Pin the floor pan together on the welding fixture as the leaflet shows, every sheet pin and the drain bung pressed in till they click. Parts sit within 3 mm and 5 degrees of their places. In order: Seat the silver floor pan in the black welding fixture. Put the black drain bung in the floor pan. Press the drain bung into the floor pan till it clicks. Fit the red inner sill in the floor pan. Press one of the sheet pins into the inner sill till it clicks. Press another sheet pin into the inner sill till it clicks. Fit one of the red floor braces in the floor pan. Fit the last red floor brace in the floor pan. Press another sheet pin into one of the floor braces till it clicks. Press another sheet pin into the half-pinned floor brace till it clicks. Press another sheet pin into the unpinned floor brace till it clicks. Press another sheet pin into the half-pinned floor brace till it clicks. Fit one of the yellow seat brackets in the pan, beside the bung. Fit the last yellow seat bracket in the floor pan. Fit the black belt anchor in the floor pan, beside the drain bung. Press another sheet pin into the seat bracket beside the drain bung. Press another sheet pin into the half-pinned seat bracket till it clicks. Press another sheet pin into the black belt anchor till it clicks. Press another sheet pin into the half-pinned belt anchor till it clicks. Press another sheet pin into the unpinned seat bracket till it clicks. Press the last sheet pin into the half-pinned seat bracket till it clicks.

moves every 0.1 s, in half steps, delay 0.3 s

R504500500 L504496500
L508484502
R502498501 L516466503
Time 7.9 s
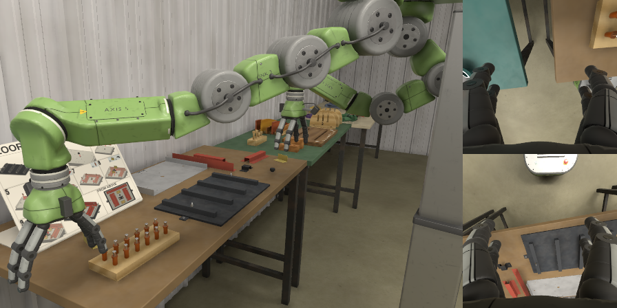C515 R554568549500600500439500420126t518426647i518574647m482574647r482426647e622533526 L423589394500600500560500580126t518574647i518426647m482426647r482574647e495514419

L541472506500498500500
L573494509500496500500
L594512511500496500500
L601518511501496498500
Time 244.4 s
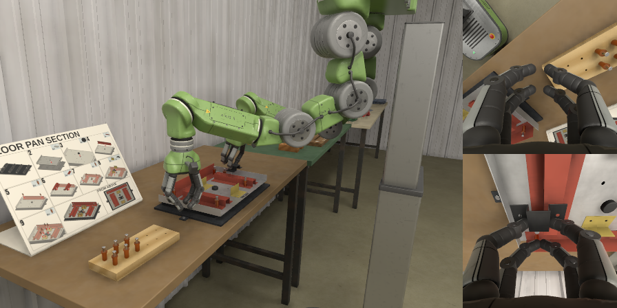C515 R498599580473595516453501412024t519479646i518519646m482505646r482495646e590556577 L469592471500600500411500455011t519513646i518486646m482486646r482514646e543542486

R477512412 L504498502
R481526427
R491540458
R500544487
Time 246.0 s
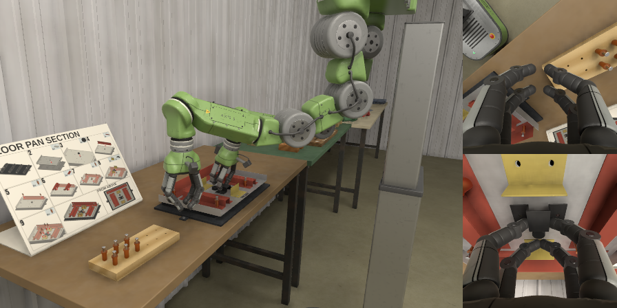C515 R491608554474595515453501412024t519479646i518519646m482505646r482495646e581554568 L469592471500600500411500455011t519513646i518486646m482486646r482514646e543542486

hold
hold
hold
hold
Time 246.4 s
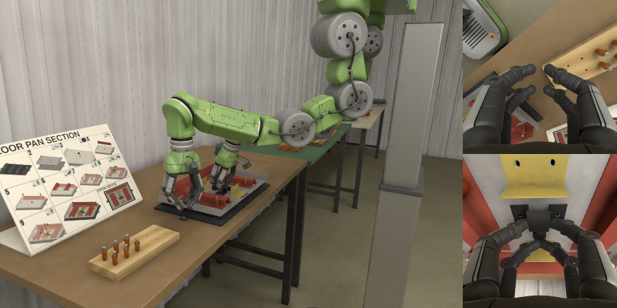C515 R490610554473595516452502412024t519479646i518519646m482505646r482495646e581554567 L469592471500600500411500455011t519513646i518486646m482486646r482514646e543542486

Rt500512496i500483494m500484492r500516492
Rt500504499i500494499m500494498r500505498
Rt500499500i500501500m500501500r500499500
R502500501t500499500i500501500m500501500r500499500
Rt500498500i500502500m500502500r500499500
Rt500498500i500502500m500502500r500498500
Rt500494500i500506500m500507500r500493500
Rt500490500i500513500m500517500r500482500
Rt500493500i500514500m500519500r500481500
Rt500498500i500513500m500515500r500485500
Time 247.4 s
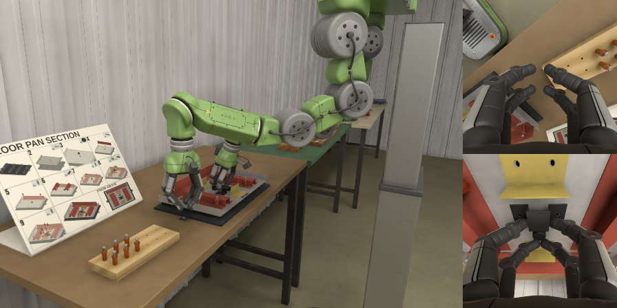C515 R490610554473595516452502412029t519476646i518521646m482508646r482492646e581554567 L469592471500600500411500455011t519513646i518486646m482486646r482514646e543542486

Rt500502500i500509500
Rt500503500
hold
Ri500502501
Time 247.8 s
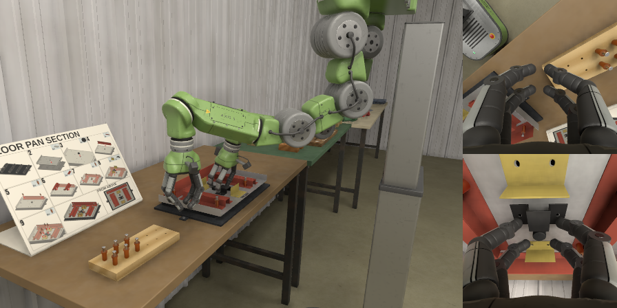C515 R490610554473595516452502412049t519468647i518533646m482525646r482474646e581555567 L469592471500600500411500455011t519513646i518486646m482486646r482514646e543542486

R504496502i500500501
R504484500
R508472497i500497501
R509464495i500494500
R511468496i500493500
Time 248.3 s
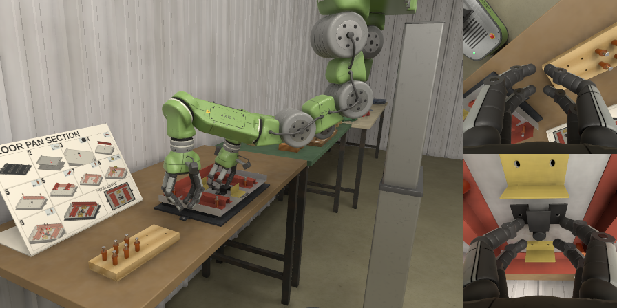C515 R491609554473595516453502412051t519470647i518537646m482529646r482471646e581555567 L469592471500600500411500455011t519513646i518486646m482486646r482514646e543542486

R505478498
hold
hold
hold
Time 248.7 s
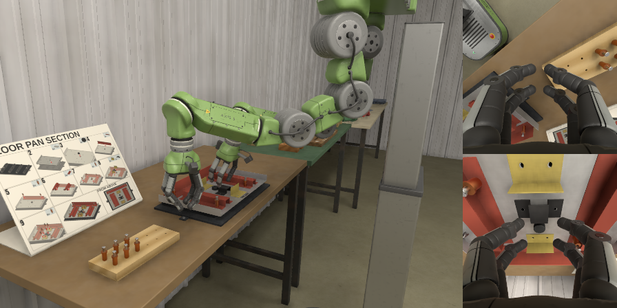C515 R492603553473595516453501412046t519470647i518532647m482529646r482471646e581554567 L469592471500600500411500455011t519513646i518486646m482486646r482514646e543542486

R508474510498504499500 L500482500500498500500
R514454526496508498500 L495468497501492503500t500502500i500498500m500498500r500502500
R527462556493518497500 L478474490503480508500
R539482587492526494500 L461490484508466512500
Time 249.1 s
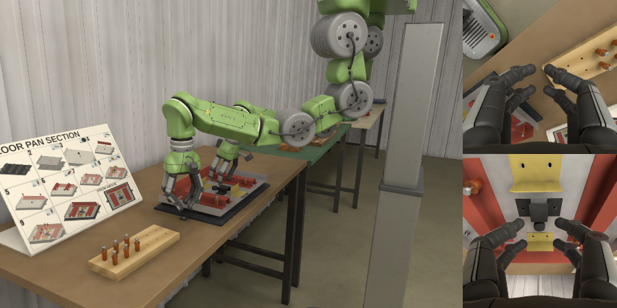C515 R492602553473595516453502412043t519470647i518530647m482529646r482471646e581554567 L469592471500600500411500455011t519513646i518486646m482486646r482514646e543542486

R546492601491530491500 L450504479510458516500
R547494603491532491500 L447512477509454518500
R545496602491532491500 L447514477509454518500
R545496602491534491500 L447516477509454518500
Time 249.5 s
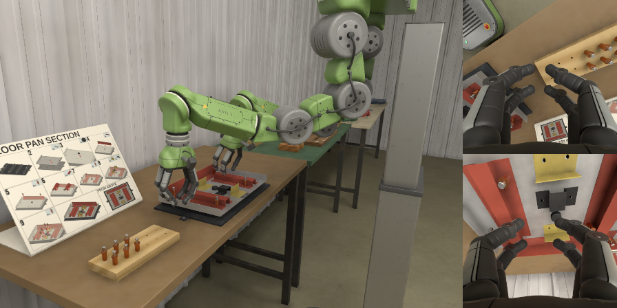C515 R497595564477596515442499418043t519470647i518530647m482529646r482471646e584554572 L463588469495600503418498443014t519515646i518485646m482485646r482515646e540540485

R547494603491534491500 L447516477510454520500
R548494601491532491500 L447516477510454520500
R547494603491532491500 L446514479509454518500
R547496603491532491500 L446514479509454518500
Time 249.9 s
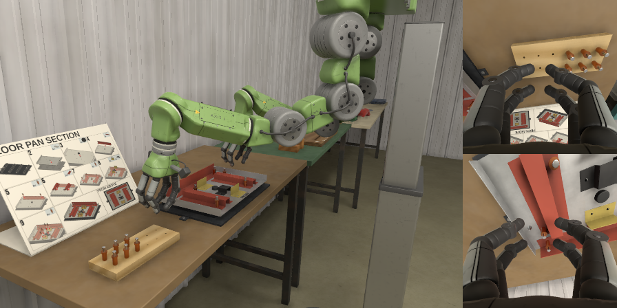C515 R506594586486598511425497434043t519470647i518530647m482529646r482471646e589555579 L451592464482598507443495418015t519515646i518484647m482485646r482516646e536541482

R547496603491532491500e500482533 L448516480509456519500e493506497
R546496601491532491500 L452518480508458517500e488512497
R540496585493528492500 L466522487505470513500
R531496565494520493500 L482524492503482508500
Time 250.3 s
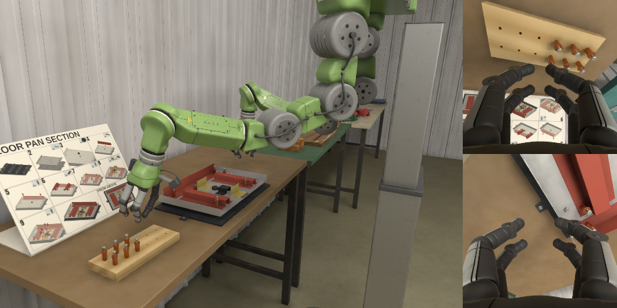C515 R516593608494600506411497454043t519470647i518530647m482529646r482471646e591554585 L438595459468595506474497404015t519515646i518484647m482485646r482516646e531541479

R518496537497510497500 L493514497502492505500
R509498513
L504500500499498502500
R503498499
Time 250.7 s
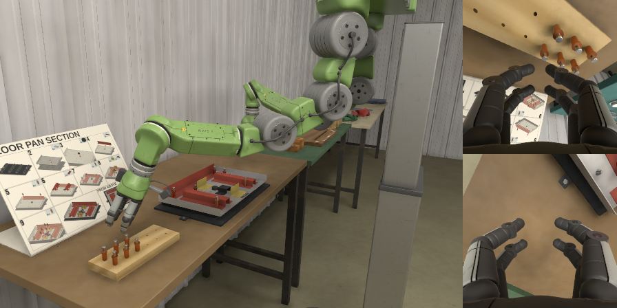C515 R524593626500600500404500473043t519470647i518530647m482529646r482471646e590551592 L430600456459591501496500400015t519515646i518484647m482485646r482516646e529543479

hold
hold
hold
hold
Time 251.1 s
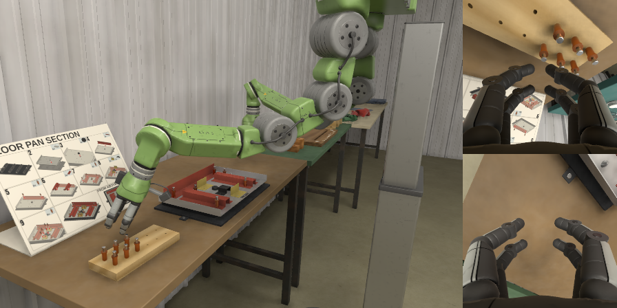C515 R524592627500600500403500474043t519470647i518530647m482529646r482471646e590551593 L429601455458591501498500400015t519515646i518484647m482485646r482516646e529544479

hold
hold
L507506494
L511516490
L510518493
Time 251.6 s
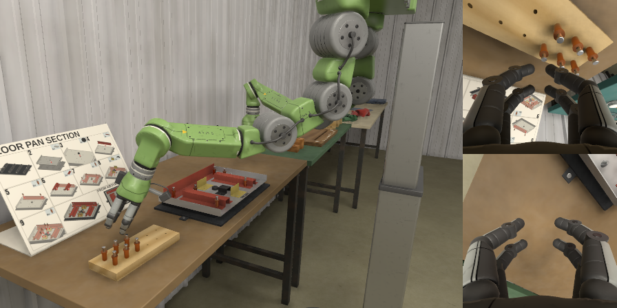C515 R524592627500600500403500474043t519470647i518530647m482529646r482471646e590551593 L429601455458591501498500400015t519515646i518484647m482485646r482516646e529544479

L505516498t500499500i500502500m500501500r500498500
L504512500t500497499i500505498m500505498r500495498
L504506502t500499500i500501500m500501500r500499500
Lt500498500i500503499m500503499r500497499
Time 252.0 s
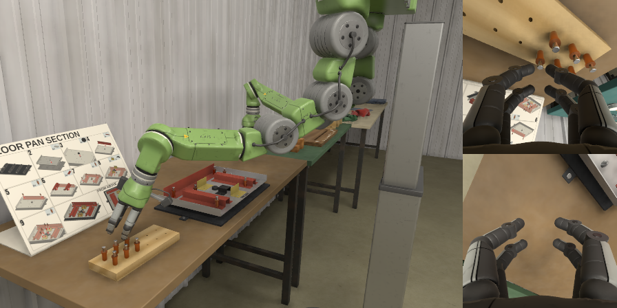C515 R524592627500600500403500474043t519470647i518530647m482529646r482471646e590551593 L431604454458591501498500400015t519515646i518484647m482485646r482516646e530545478

L502498501t500501501i500499501m500499501r500501501
L502498501t500498499i500503499m500503499r500497499
Lt500499501i500500501m500500501r500500501
Lt500496501i500504501m500503501r500497501
Lt500497501r500497501
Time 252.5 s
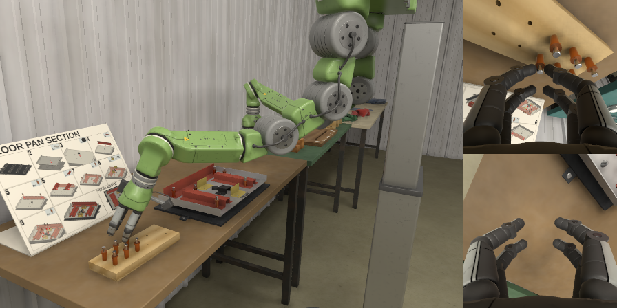C515 R524592627500600500403500474043t519470647i518530647m482529646r482471646e590551593 L431606454458591501498500400009t519513646i518488646m482487646r482512646e530545478

Lt500501500i500499500m500504500r500496500
Lt500501499i500499499m500505500r500495500
Lm500505500r500495500
Lt500499500i500502500m500501500r500499500
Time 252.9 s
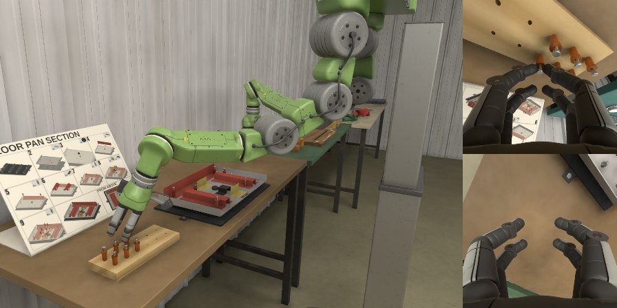C515 R524592627500600500403500474043t519470647i518530647m482529646r482471646e590551593 L431606454458591501498500400006t519511647i518489647m482489647r482510647e530545478

Lt500496499i500506499m500504498r500496498
Li500506498
Lt500495499i500506498m500504498r500496498
hold
